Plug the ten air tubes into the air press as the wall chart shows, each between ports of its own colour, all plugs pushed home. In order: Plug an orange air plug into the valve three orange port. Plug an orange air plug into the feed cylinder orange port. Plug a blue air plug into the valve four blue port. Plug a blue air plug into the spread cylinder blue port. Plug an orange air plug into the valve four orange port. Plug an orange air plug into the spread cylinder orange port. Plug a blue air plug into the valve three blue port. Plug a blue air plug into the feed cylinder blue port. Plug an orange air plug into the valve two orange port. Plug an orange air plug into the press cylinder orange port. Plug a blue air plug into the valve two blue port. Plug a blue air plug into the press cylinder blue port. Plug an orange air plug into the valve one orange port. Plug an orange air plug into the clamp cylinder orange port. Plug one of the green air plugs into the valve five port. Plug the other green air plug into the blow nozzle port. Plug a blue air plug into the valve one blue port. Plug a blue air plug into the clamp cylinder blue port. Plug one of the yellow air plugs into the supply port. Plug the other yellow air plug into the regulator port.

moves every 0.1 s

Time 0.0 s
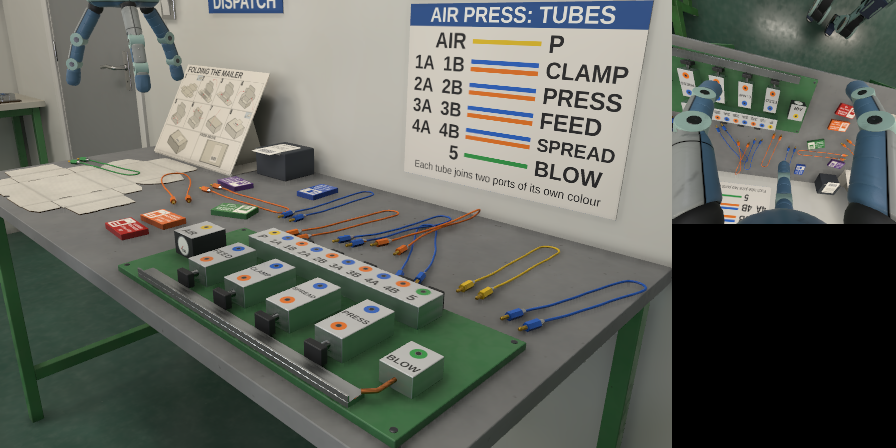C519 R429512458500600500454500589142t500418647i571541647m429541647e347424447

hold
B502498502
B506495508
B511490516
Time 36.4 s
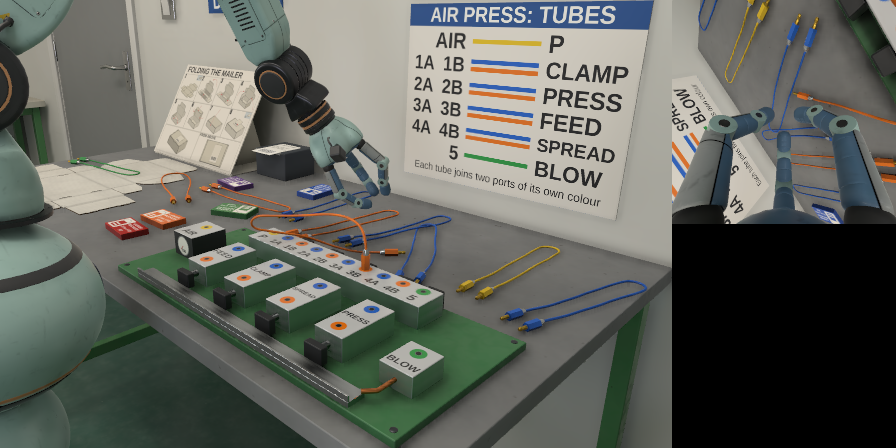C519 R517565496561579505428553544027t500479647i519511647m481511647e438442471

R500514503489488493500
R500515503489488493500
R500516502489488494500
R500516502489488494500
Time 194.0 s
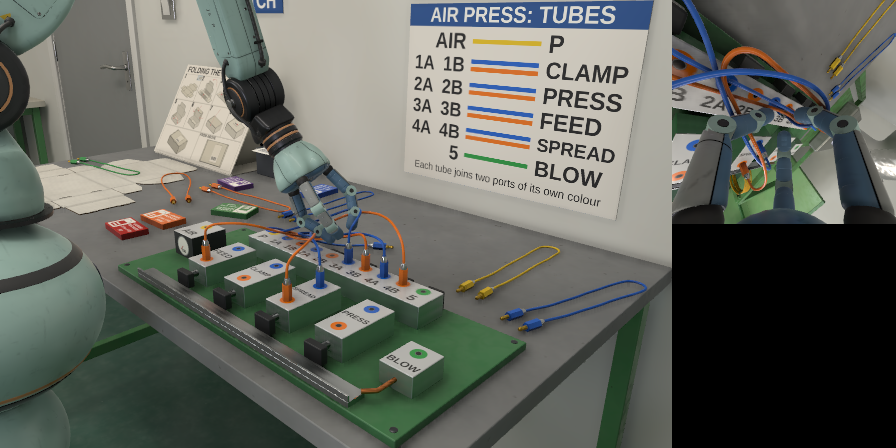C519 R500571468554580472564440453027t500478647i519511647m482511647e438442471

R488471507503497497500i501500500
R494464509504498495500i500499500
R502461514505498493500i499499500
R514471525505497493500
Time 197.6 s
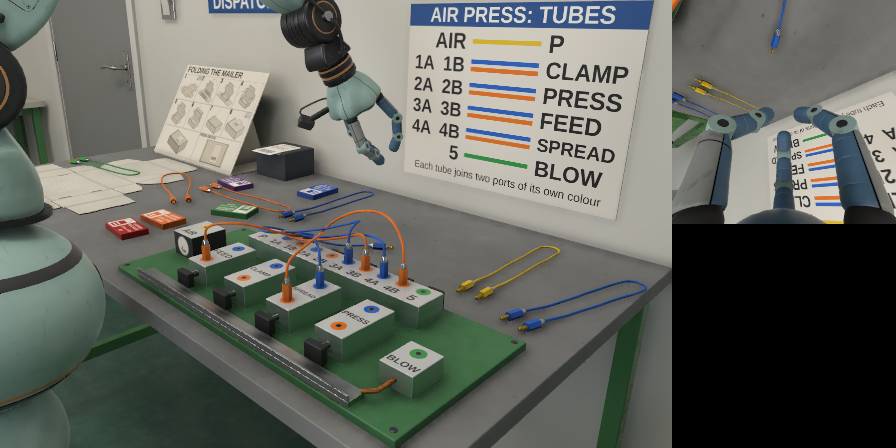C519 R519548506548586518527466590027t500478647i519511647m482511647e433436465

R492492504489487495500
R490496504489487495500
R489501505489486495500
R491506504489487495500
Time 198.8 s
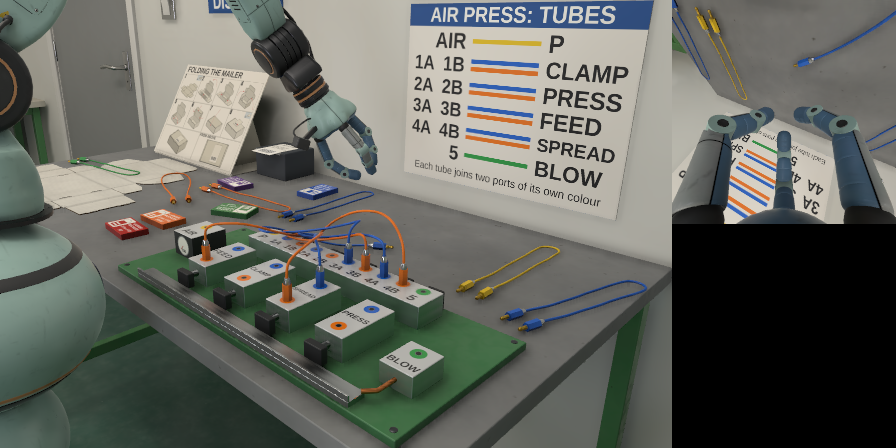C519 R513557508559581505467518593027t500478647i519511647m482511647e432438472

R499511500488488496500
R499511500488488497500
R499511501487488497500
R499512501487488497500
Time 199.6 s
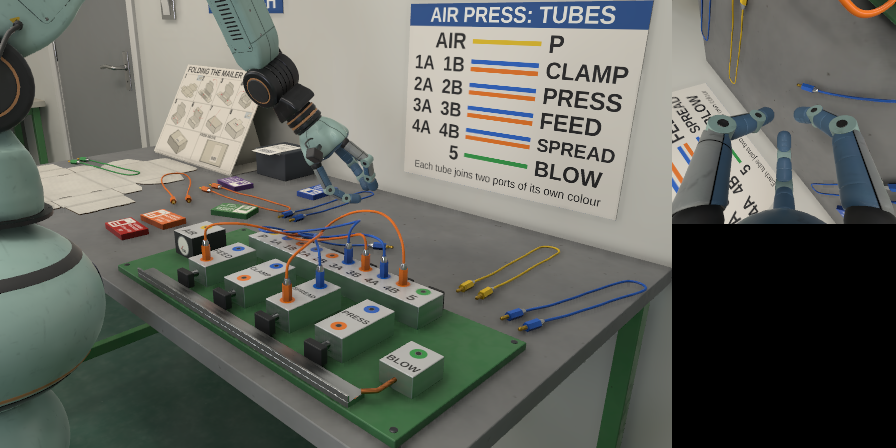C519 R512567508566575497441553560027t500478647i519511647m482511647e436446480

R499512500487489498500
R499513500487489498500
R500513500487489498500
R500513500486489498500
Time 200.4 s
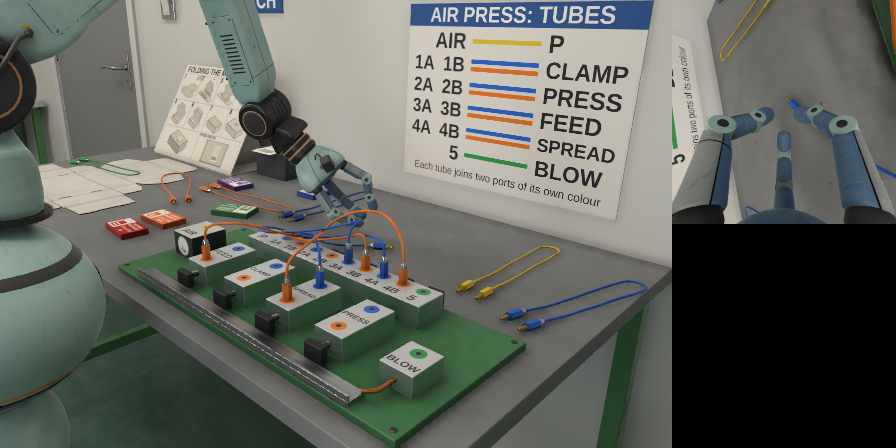C519 R512579508571570490431572513027t500478647i519511647m482511647e440456489

R500522500496497500500
R500514500499499500500
hold
hold
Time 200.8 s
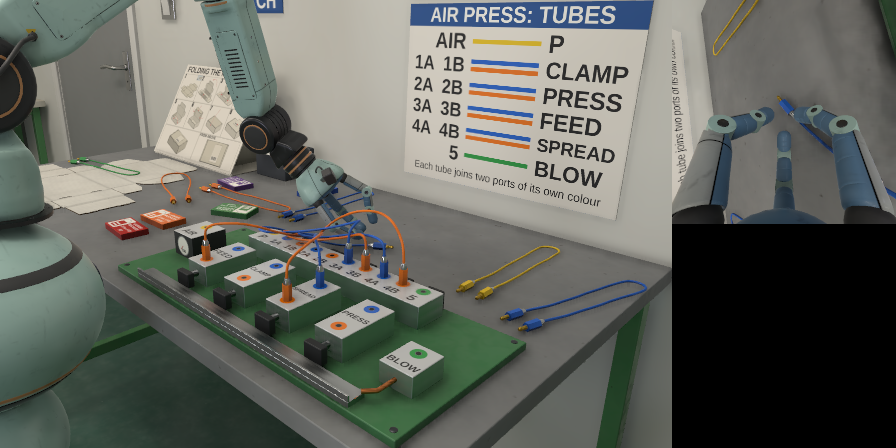C519 R512584508571569489431572510027t500478647i519511647m482511647e442461491

hold
R508505499500502499500
R515509499500504498500
R514512499499505498500
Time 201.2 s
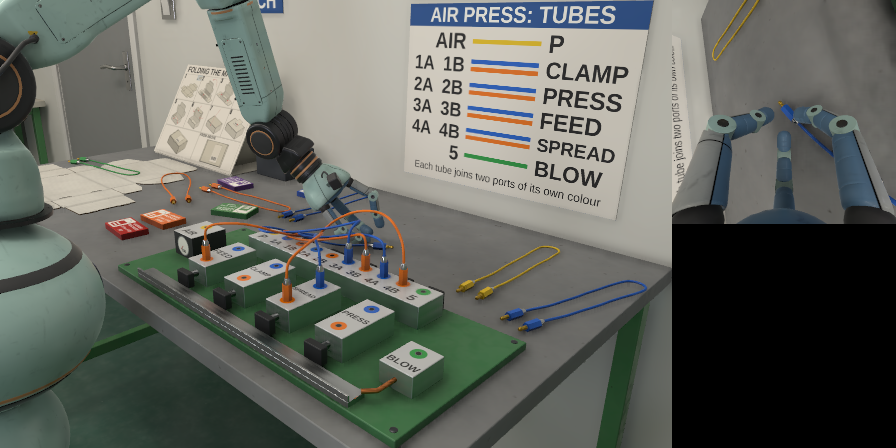C519 R516587508572568487433573513027t500478647i519511647m482511647e444464492

R509512499
R505512499500502499500
R503510499
R502508500
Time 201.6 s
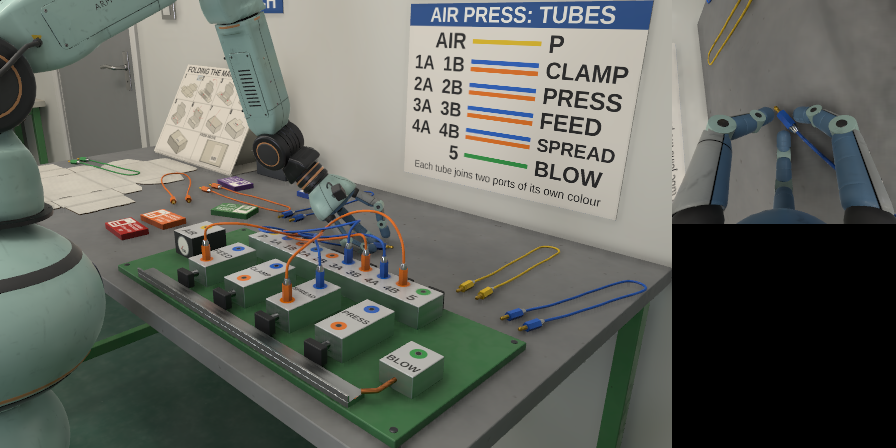C519 R518591508572567484434574514026t500478647i519509646m482509646e447470494

R501507500
R501507499
Ri500504501m498504502
Ri500505501m498506502
Ri500506501m498507502
Rt500506500i491499501m509499501
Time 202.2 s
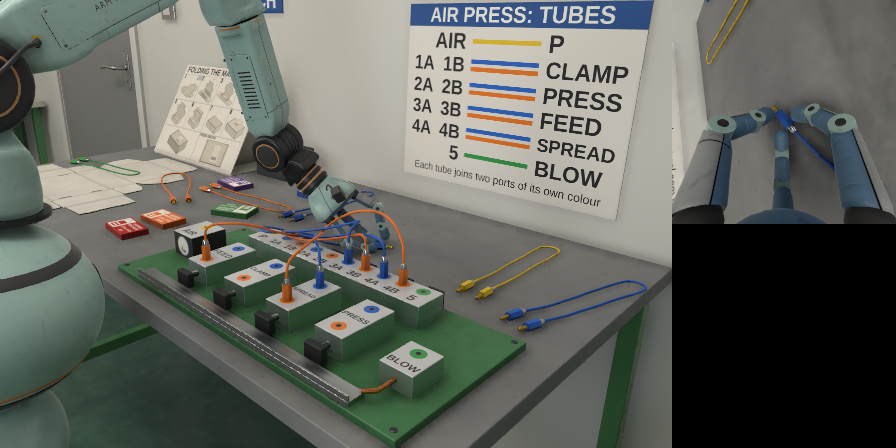C519 R518592508572567484434574514024t500478647i518506645m483506645e447471494

Ri486497495m514496495
Rm513497495
Ri494500497m506500497
Ri496504500m504503499
Ri497504501m504504500
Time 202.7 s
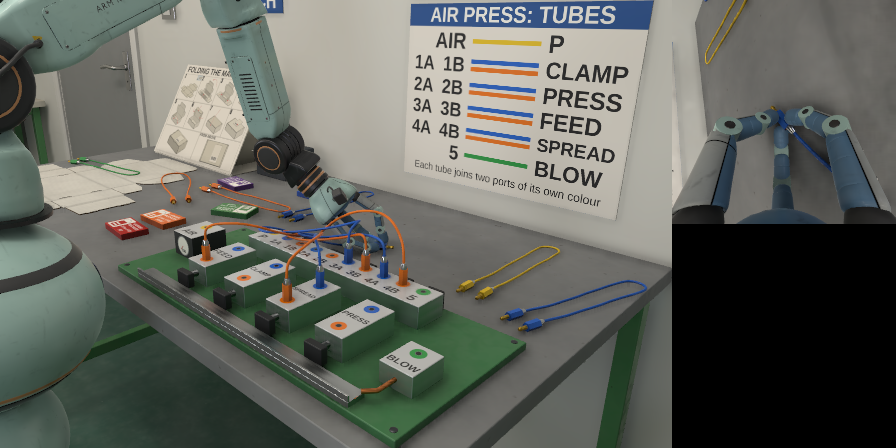C519 R519593508572567484434574514011t500484647i513503644m488503644e447471494

Ri498504501
hold
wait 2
R500496500
R500488500
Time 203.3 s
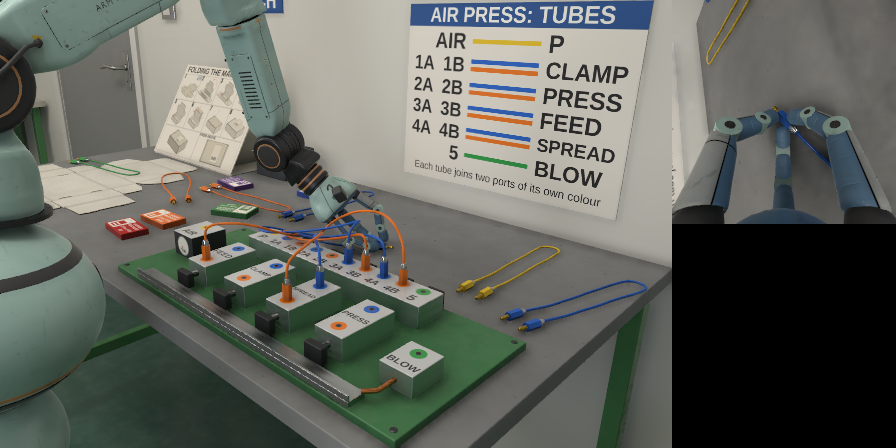C519 R519591508572567484434574514012t500484647i513506646m489506645e447471494

R500481500i495500499m505500498
R500479500i494499498m506498498
R500486500i493498498m508497497
Ri492498497m510497496
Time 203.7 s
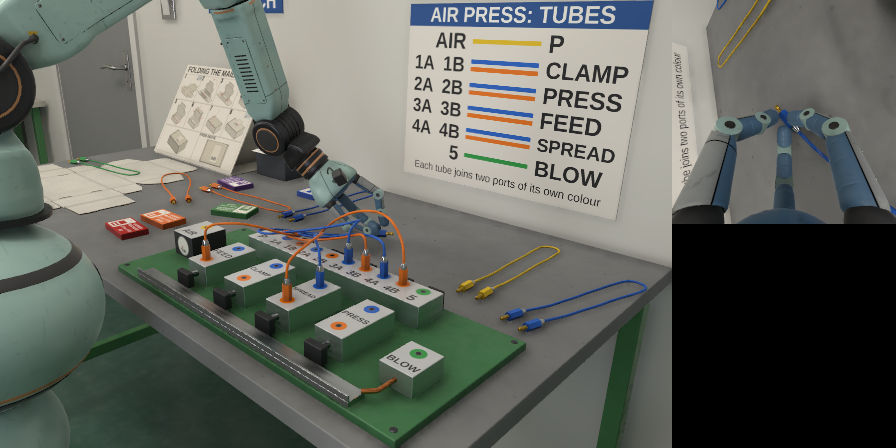C519 R519584508572567484434574514011t500484647i511506646m491506645e445465492

Ri491498497m510497495
Ri490499496m511497495
Ri491496497m510494495
Ri485493491m514492490
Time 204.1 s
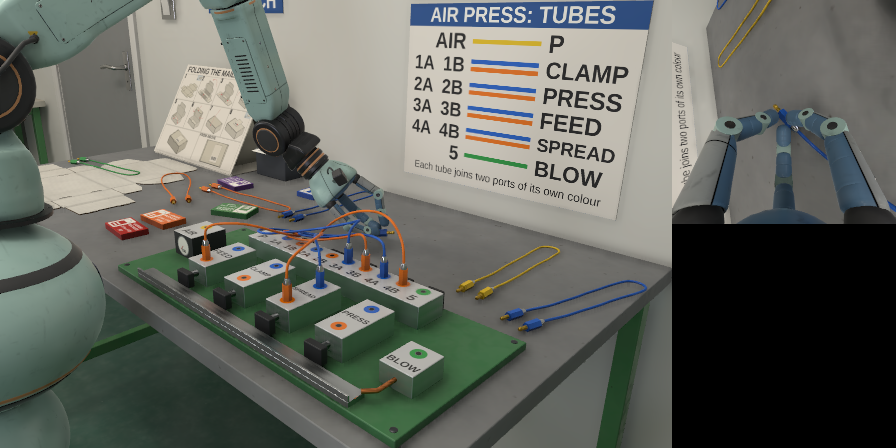C519 R519584508572567484434574514009t500484647i511504646m491504645e445465492

hold
Ri486496492m514496491
Ri486499493m515499492
Ri486500493
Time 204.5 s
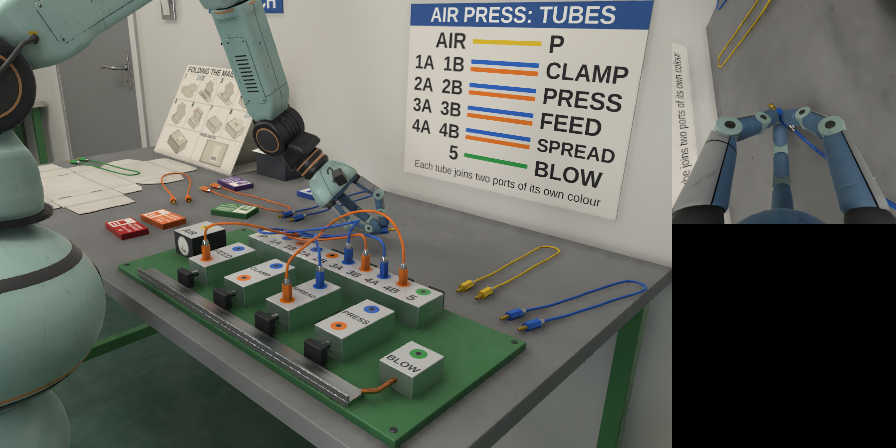C519 R519584508572567484434574514008t500484647i511501645m490500644e445465492

hold
hold
hold
hold
R500490500502502500500
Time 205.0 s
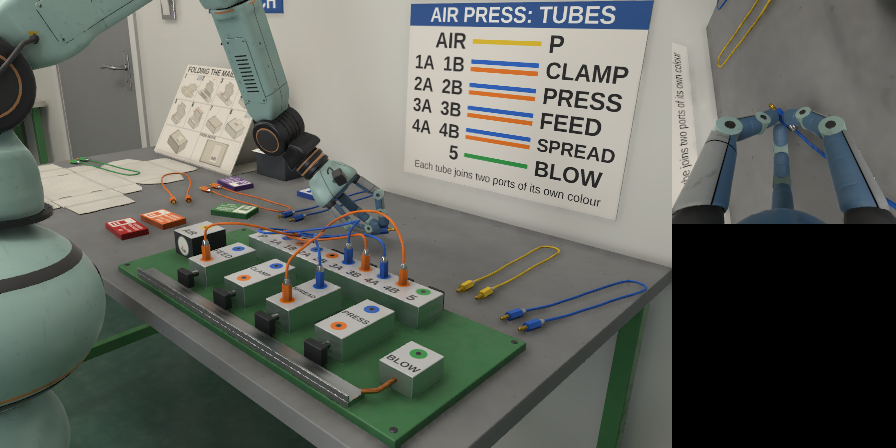C519 R519584508572567484434574515008t500484647i511501645m491501644e445465492

R500481500505504500500
R500481500509508501500
R501484500511511503500
R501486500512512504500
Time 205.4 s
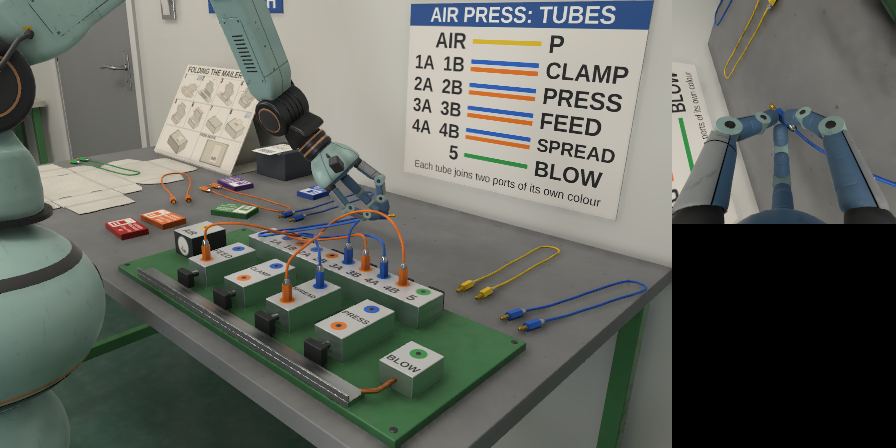C519 R519576508568571485436569534008t500484647i511501645m491501644e442458488

R501487500513513504500
R501487500513513504500
R501487500513513504500
R500488500513512503500
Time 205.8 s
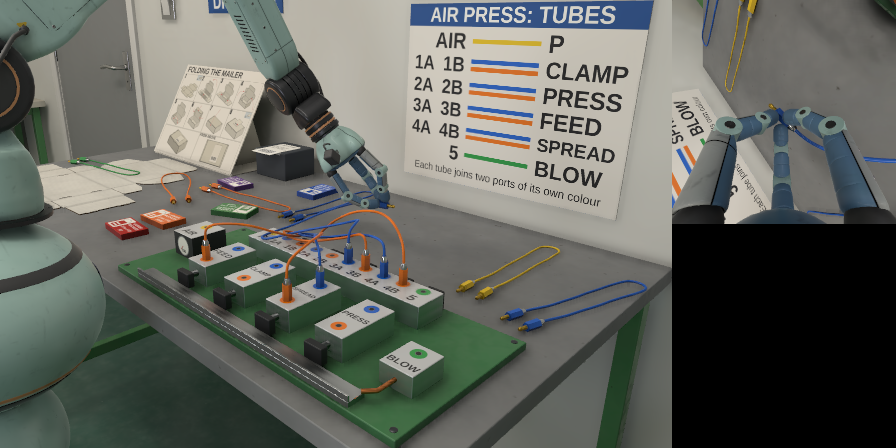C519 R519571508561578487441556559008t500484647i511501645m491501644e441453483

R500489500513512503500
R500488499514512504500
R500489499514512504500
R499489499513512503500
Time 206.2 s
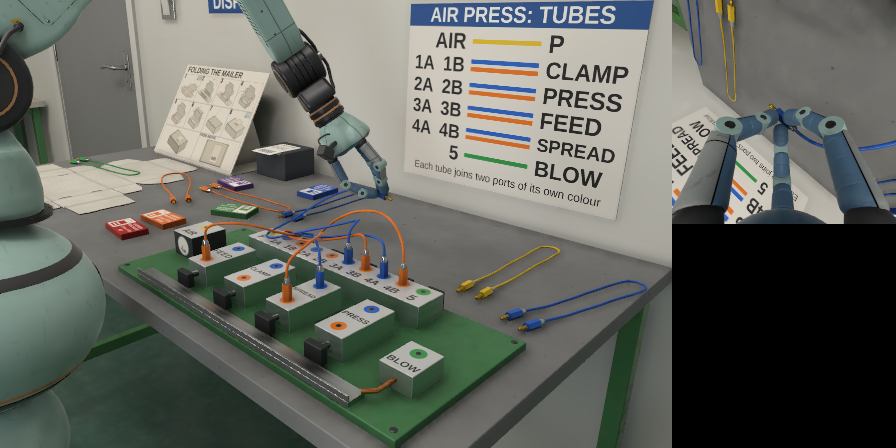C519 R518566508555583494452538579008t500484647i511501645m491501644e439448479

R498490498513511503500
R497490498513511504500
R496490497513512504500
R495491497513512504500
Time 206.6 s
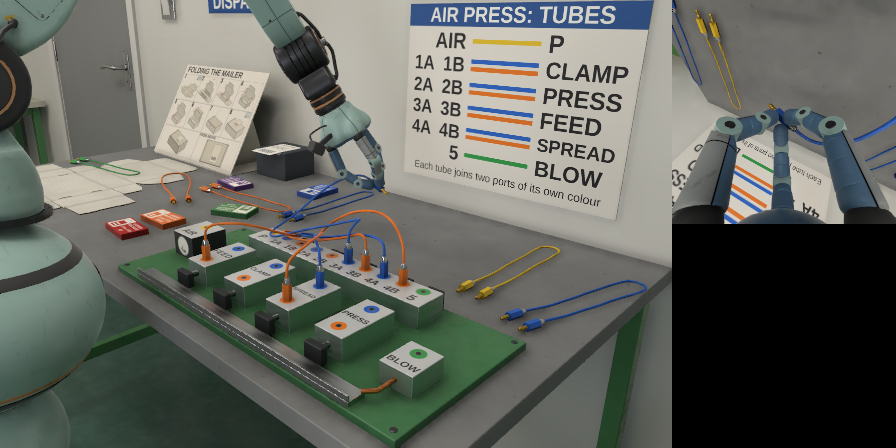C519 R517561507551586501465519592008t500484647i511501645m491501644e437443474

R494493497513512504500
R493494496513512503500
R493494496513513503500
R492494496513513504500
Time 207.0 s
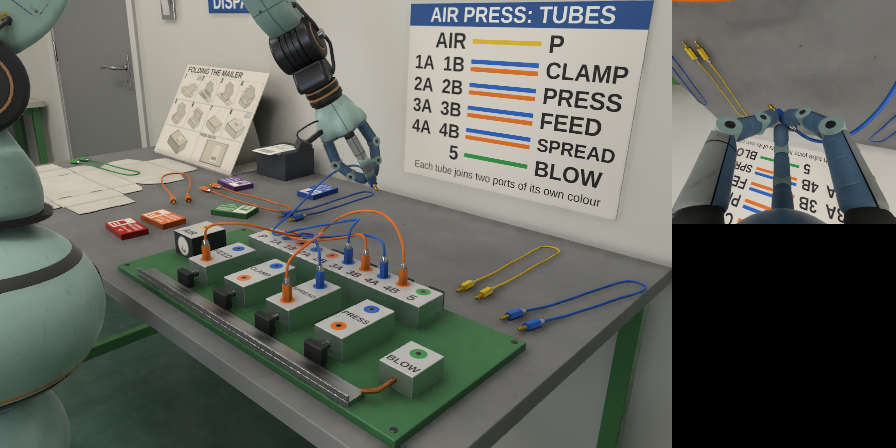C519 R514559506547588509484498599008t500484647i511501645m491501644e435439470

R492495495513513504500
R492496495512513503500
R491497495512513503500
R491497496512513503500
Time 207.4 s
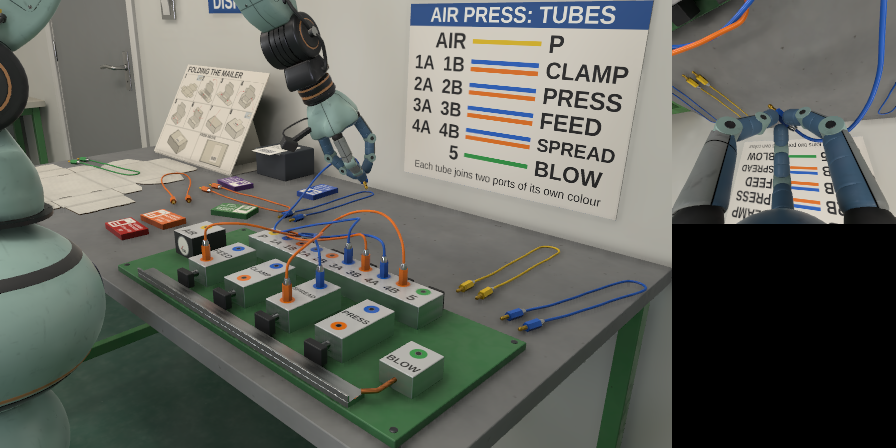C519 R510557503546587517504479598008t500484647i511501645m491501644e432436466

R491497495512513503500
R490498495512513502500
R490498496511513502500
R490498496511514502500
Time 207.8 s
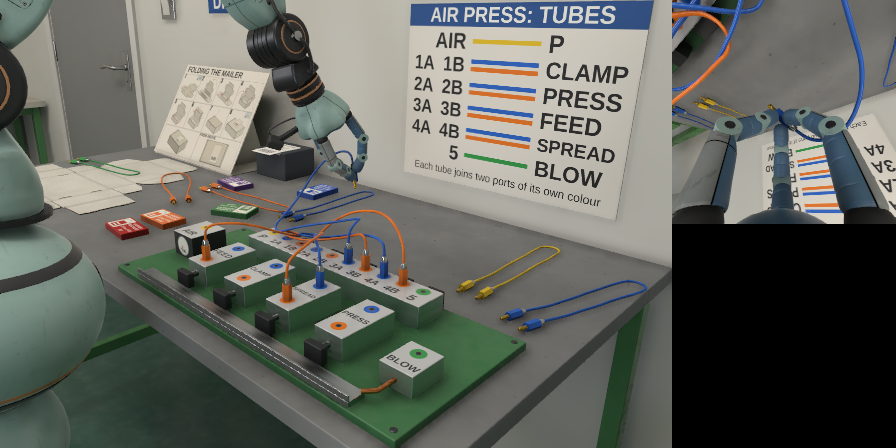C519 R506555502547585523524462589008t500484647i511501645m491501644e430433464

R489498496511515502500
R489499495511515502500
R489499495510515501500
R490499495510515501500
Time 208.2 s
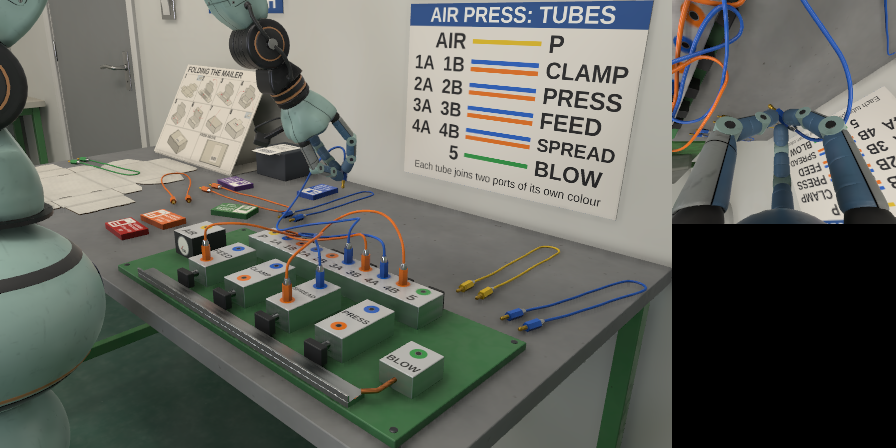C519 R501555499551582526545449574008t500484647i511501645m491501644e427431462

R489499496509515500500
R489499496509515500500
R488499495509516500500
R488499494508516500500
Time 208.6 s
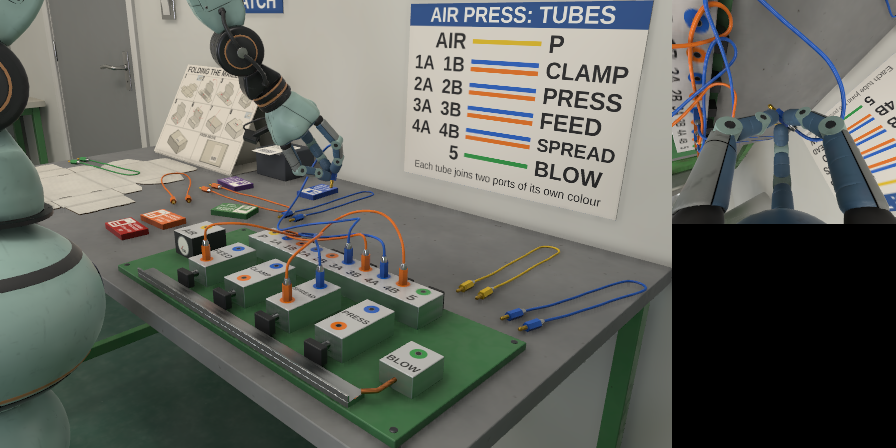C519 R496554497557579524560440553008t500484647i511501645m491501644e423430462

R488500494507516499500
R488500495507517498500
R487500495507517498500
R486500494506517498500
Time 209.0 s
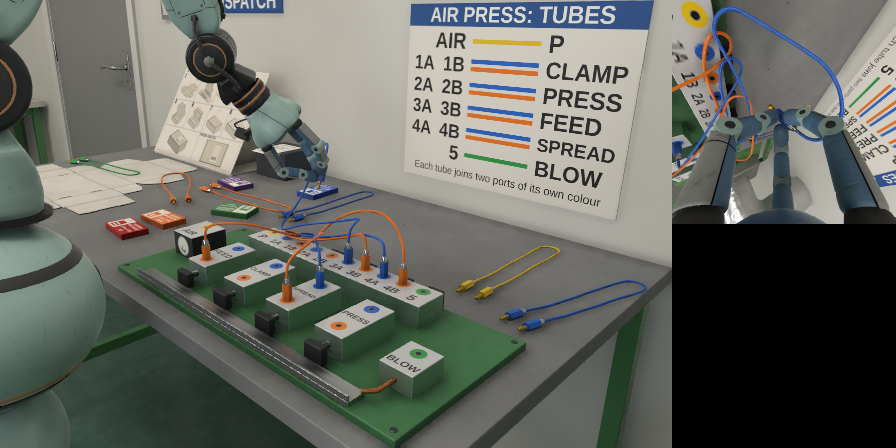C519 R491554495564575517569434530008t500484647i511501645m491501644e420429463

R486500494505517498500
R486500494504517498500
R485500494504518497500
R485501494503518497500
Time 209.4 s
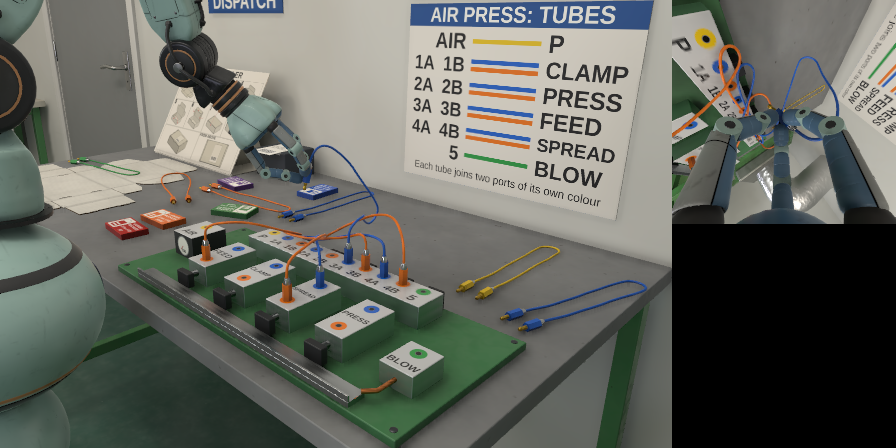C519 R484554492570572504571430505008t500484647i511501644m491501644e417429466

R485501494502518497500
R485501494501518496500
R485502495501518496500
R486502495500518497500
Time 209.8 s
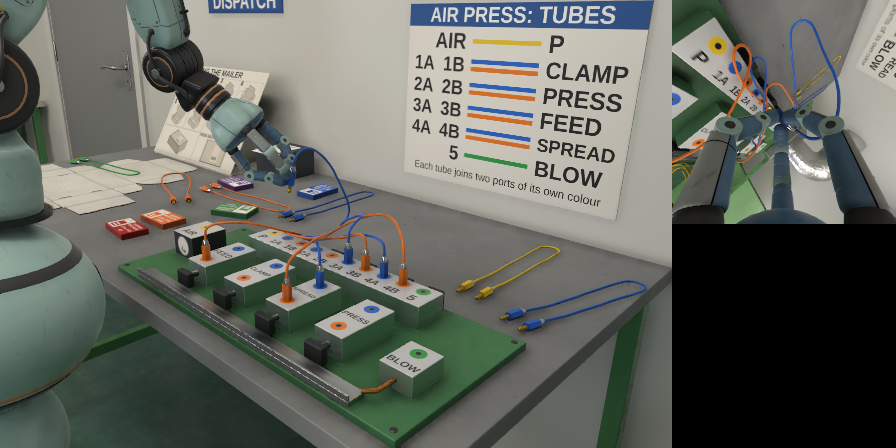C519 R478554489572568486566427485008t500484647i511501644m491501644e415430472

R486502495499518497500
R486502495499518497500
R486502495499518497500
R487503495499518498500
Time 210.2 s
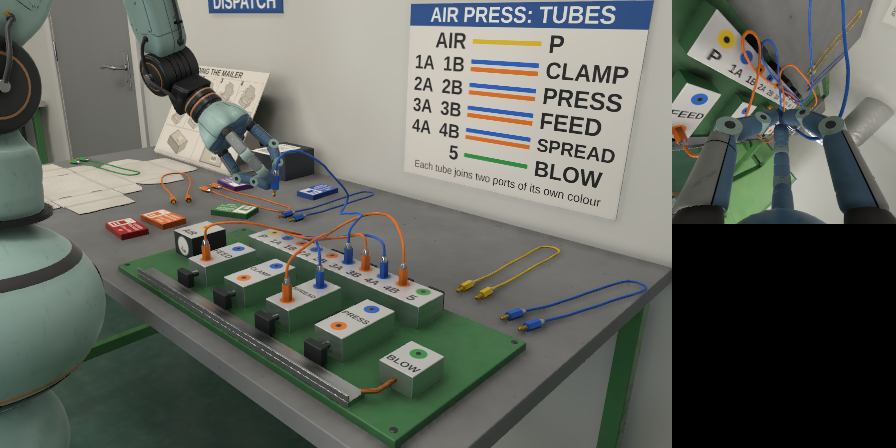C519 R471555486568565466557424469008t500484647i511501644m491501644e414434478

R488503495499518498500
R489504495499519498500
R489505496499519498500
R489505496498518499500
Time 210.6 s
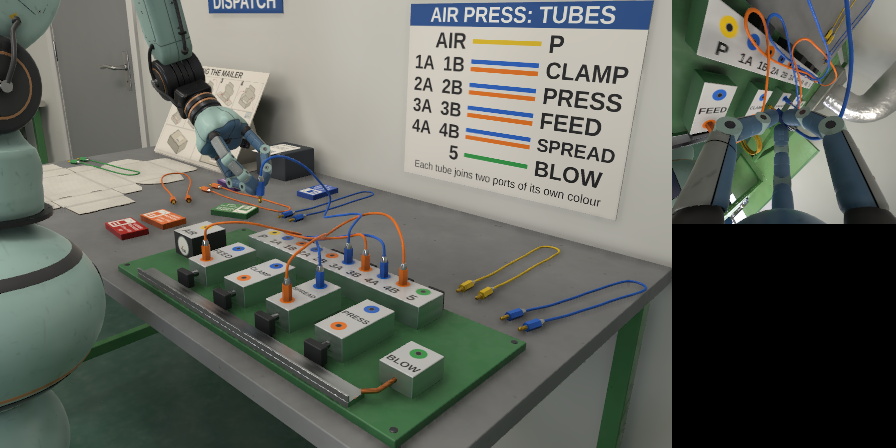C519 R466557483557563447544422455008t500484647i511501644m491501644e415438485

R490505496498518499500
R491506496499518500500
R491507496499518500500
R492508496498518500500
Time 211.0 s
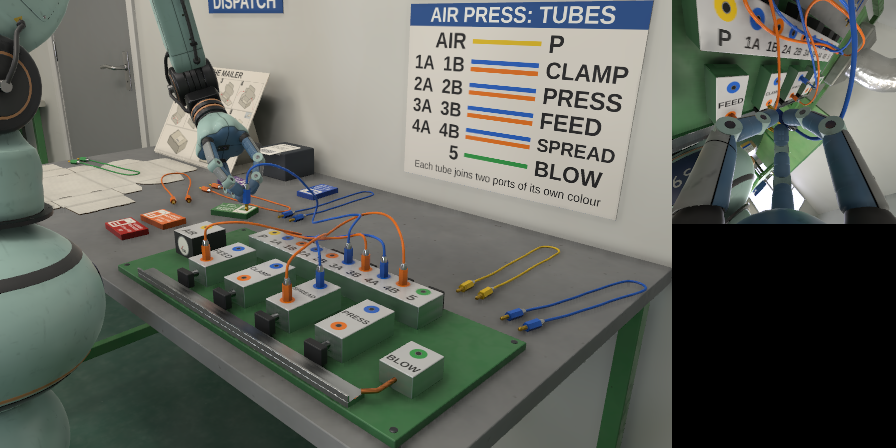C519 R461560481541561432530421446008t500484647i511501644m491501644e418443490

R493509497498518501500
R494513498498517501500
R495517498497514502500
R497520498496508502500
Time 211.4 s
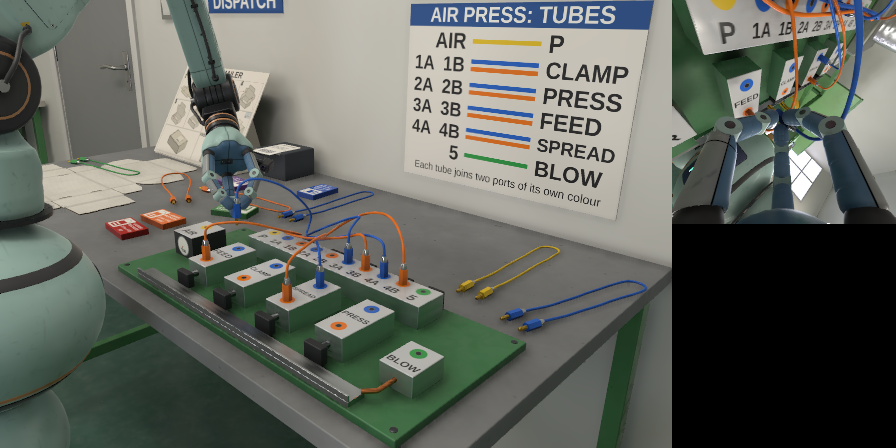C519 R458566480522559422519419444008t500484647i511501644m491501644e424450495

R499521499497502502500
R500514500498500502500
R500505500
hold
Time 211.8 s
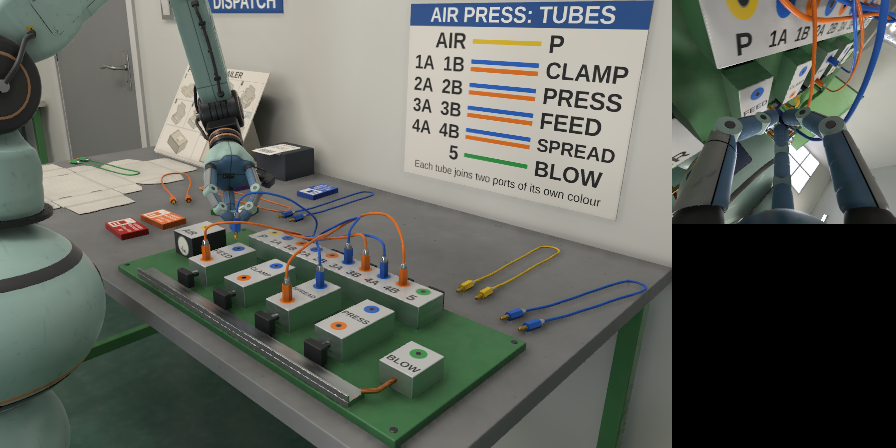C519 R458571480521557420520418447008t500484647i511501644m491501644e427457499

hold
R500503502496500498500
R500507504491500497500
R500509504489500498500
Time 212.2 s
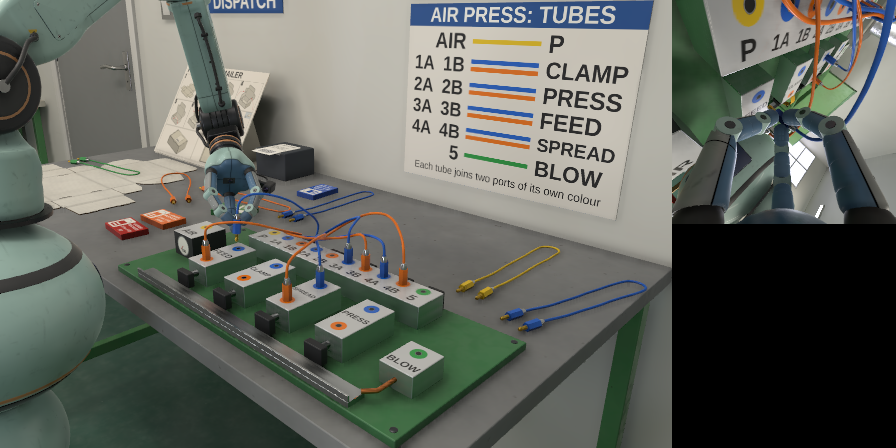C519 R458573481522549416518413454008t500484647i511501644m491501644e428461502

R500509504490500498500
R499507502494500498500
R499506500
R500505500
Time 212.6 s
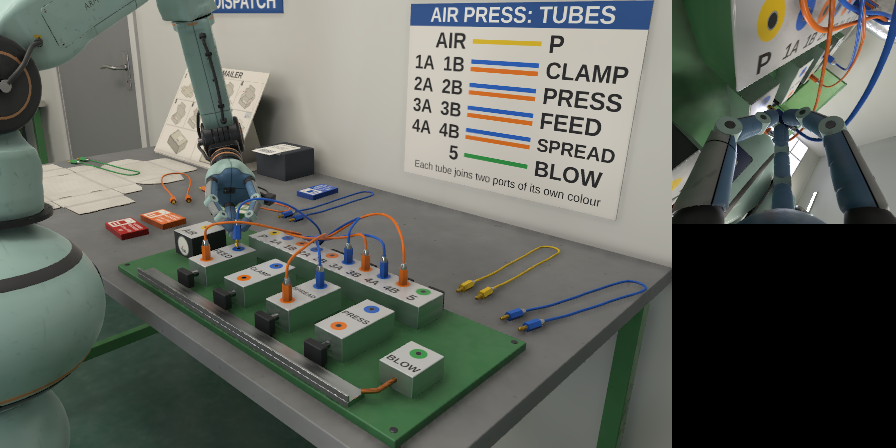C519 R458576481522542412516410460008t500484647i511501644m491501644e429469507

R501505500
R500505500
R500504500501499501500
R500502500507499502500
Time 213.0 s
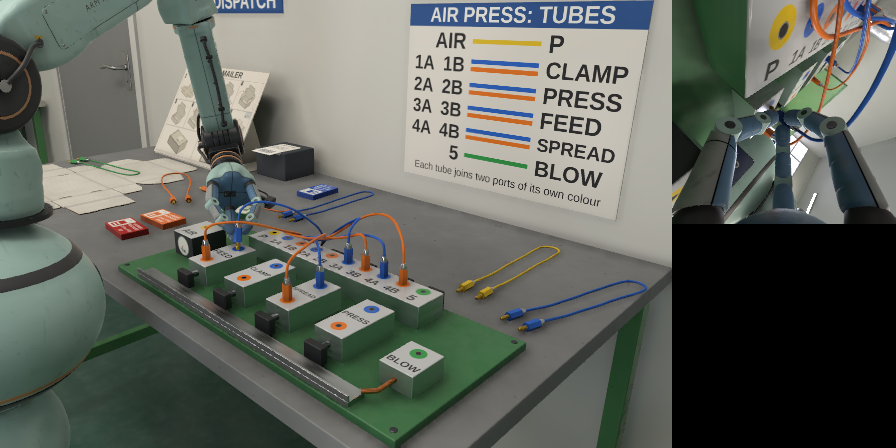C519 R458577481523544413518411459009t500484647i511503645m491504644e429470507

R500501499514500503500
R500500498517501505500
R500500498518500505500
R500501498518500505500
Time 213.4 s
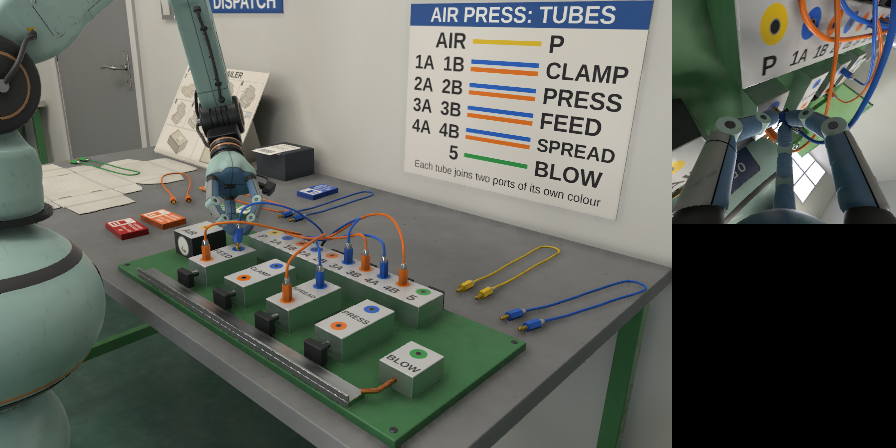C519 R458577481520565427522424439010t500484647i512505645m492506645e428458499

R499502499516500505500
R500502499510500503500
R500502499
hold
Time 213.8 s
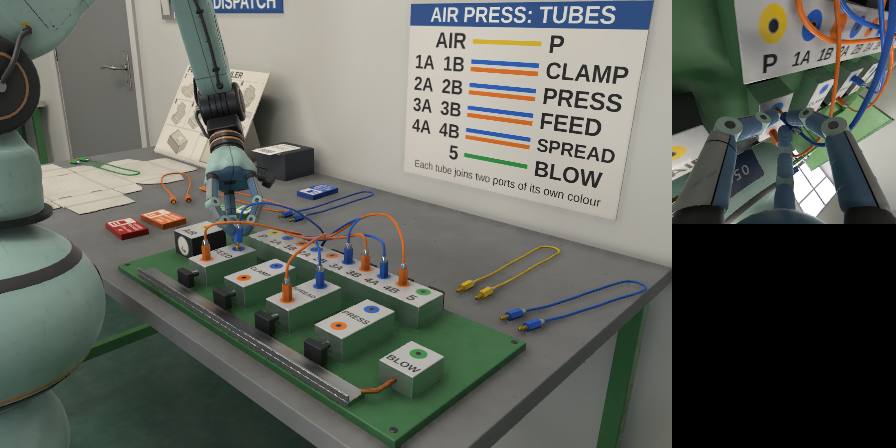C519 R458577481518574435525433430010t500484647i512505645m492507645e428452494

hold
hold
R500502500494500499500
R500502501487500497500
